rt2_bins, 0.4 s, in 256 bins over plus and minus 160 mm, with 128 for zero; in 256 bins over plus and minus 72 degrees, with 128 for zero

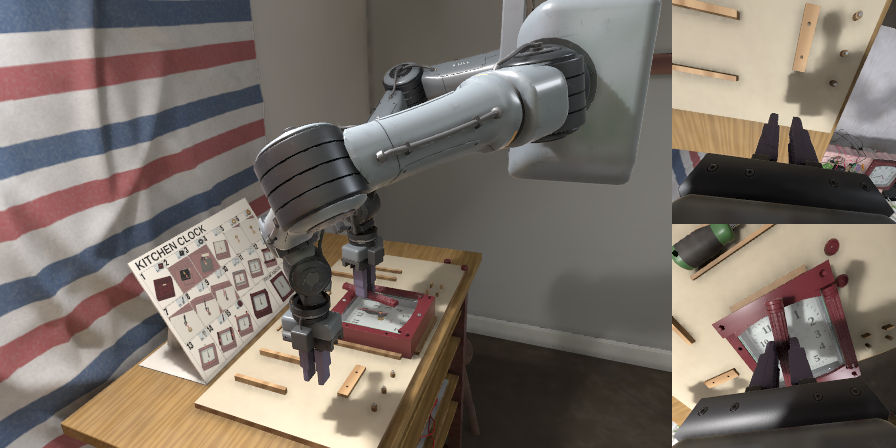R 400 5 112, -1 0 -100, -29 -96 0, 19. L 367 320 115, 0 0 -100, -100 1 0, 18. Base. Camera -9 960 697, 41 -83 -37, -90 -42 -6

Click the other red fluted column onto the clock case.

0 114 184 117 128 128 152 255 128 128 128 128 128 128 206 128 128 128
